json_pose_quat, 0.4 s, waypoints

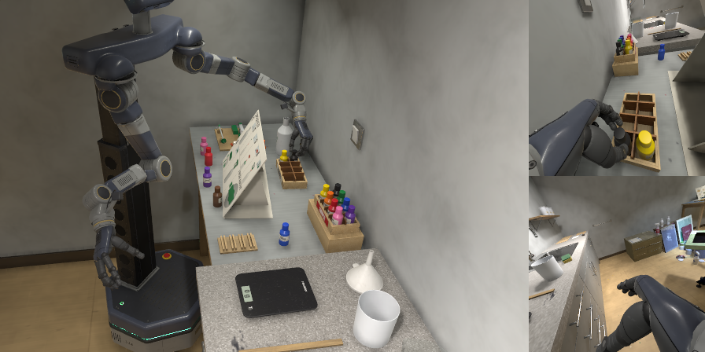R 358 -559 141, 76 7 -64, 9 -100 0, 96, tips 15 -12 123, 21 106 124, 4 106 125, -13 107 122, -28 104 102. L 499 406 88, -17 -36 -92, -90 44 -1, 32, tips 15 -24 124, 24 -70 125, 7 -70 126, -10 -41 66, -21 -39 59. Base. Camera 1037 -1272 1067, -32 78 -54, 91 41 6
{"right": {"position": [0.358, -0.559, 0.141], "rotation": [0.018, -0.905, -0.041, -0.422], "gripper": 0.096, "thumb": [0.015, -0.012, 0.123], "index": [0.021, 0.106, 0.124], "middle": [0.004, 0.106, 0.125], "ring": [-0.013, 0.107, 0.122], "little": [-0.028, 0.104, 0.102]}, "left": {"position": [0.499, 0.406, 0.088], "rotation": [0.172, 0.517, -0.831, 0.111], "gripper": 0.032, "thumb": [0.015, -0.024, 0.124], "index": [0.024, -0.070, 0.125], "middle": [0.007, -0.070, 0.126], "ring": [-0.010, -0.041, 0.066], "little": [-0.021, -0.039, 0.059]}, "base": [0.000, 0.000, 0.000]}

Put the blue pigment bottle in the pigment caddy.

{"right": {"rotation": [0.019, -0.905, -0.041, -0.422]}, "left": {"position": [0.505, 0.396, 0.130], "rotation": [0.154, 0.519, -0.836, 0.090], "gripper": 0.040, "thumb": [0.015, -0.020, 0.124], "index": [0.024, -0.074, 0.125], "middle": [0.007, -0.074, 0.126], "ring": [-0.010, -0.040, 0.066]}}
